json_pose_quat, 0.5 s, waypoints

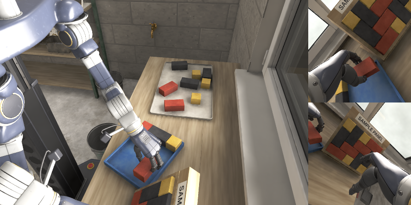R 340 -358 175, 0 0 -100, 100 0 0, 96, tips 15 -12 123, 21 106 124, 4 106 125, -13 107 122, -28 104 102. L 426 -98 97, -1 -1 -100, -91 41 1, 43, tips 16 -17 125, 24 -75 126, 6 -75 125, -10 -43 56, -22 -42 51. Base. Camera 572 -522 775, -19 73 -66, 98 21 -4
{"right": {"position": [0.340, -0.358, 0.175], "rotation": [0.001, -0.707, -0.707, 0.000], "gripper": 0.096, "thumb": [0.015, -0.012, 0.123], "index": [0.021, 0.106, 0.124], "middle": [0.004, 0.106, 0.125], "ring": [-0.013, 0.107, 0.122], "little": [-0.028, 0.104, 0.102]}, "left": {"position": [0.426, -0.098, 0.097], "rotation": [0.006, 0.543, -0.840, -0.001], "gripper": 0.043, "thumb": [0.016, -0.017, 0.125], "index": [0.024, -0.075, 0.126], "middle": [0.006, -0.075, 0.125], "ring": [-0.010, -0.043, 0.056], "little": [-0.022, -0.042, 0.051]}, "base": [0.000, 0.000, 0.000]}

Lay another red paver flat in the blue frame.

{"left": {"position": [0.426, -0.096, 0.068], "rotation": [0.006, 0.539, -0.842, -0.001], "gripper": 0.028, "thumb": [0.020, -0.058, 0.111], "index": [0.022, -0.053, 0.120], "middle": [0.006, -0.054, 0.118], "ring": [-0.010, -0.043, 0.055], "little": [-0.021, -0.042, 0.051]}}
